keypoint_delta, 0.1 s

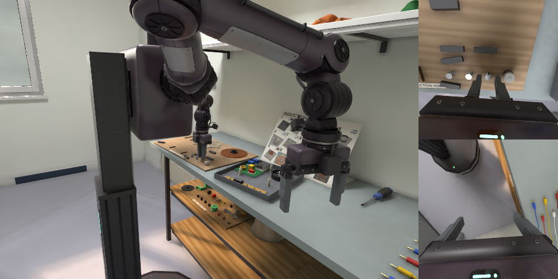R 215 253 445, 0 100 0, 97 0 25, 110. L -29 420 1185, 0 100 0, 57 0 -83, 28. Base. Camera 466, 1 27 96, 100 -2 0

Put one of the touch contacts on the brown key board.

R501500500499500500499500500 L500513501501501499501501499 B500500500
